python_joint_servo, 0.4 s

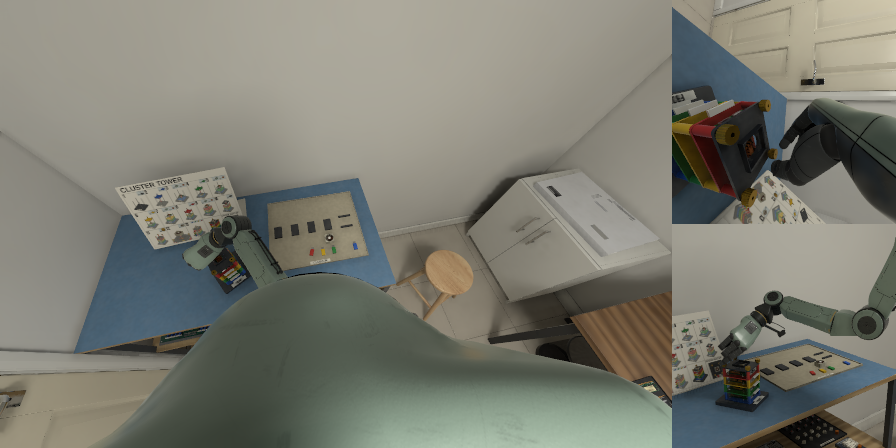R joints -26 16 86 50 -76 -125, 539 411 168, 52 50 -70, -70 72 0, 12, tips 19 34 149, 21 78 150, 8 52 90, -14 48 80. Torso joints 826. Base. Camera 98 -13 941, 52 -11 -85, -20 -98 0
arm.servo_j([-0.462, 0.272, 1.507, 0.880, -1.326, -2.178])
arm.gripper.move(0.012)
arm.move_thumb(0.019, 0.034, 0.149)
arm.move_index(0.021, 0.078, 0.150)
arm.move_middle(0.008, 0.052, 0.090)
arm.move_ring(-0.014, 0.048, 0.080)
torso.move(0.826)
base.move(0.000, 0.000, 0.000)

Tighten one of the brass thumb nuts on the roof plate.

arm.servo_j([-0.365, 0.205, 1.651, 0.923, -1.487, -2.212])
arm.gripper.move(0.011)
arm.move_index(0.020, 0.078, 0.150)
arm.move_middle(0.008, 0.052, 0.089)
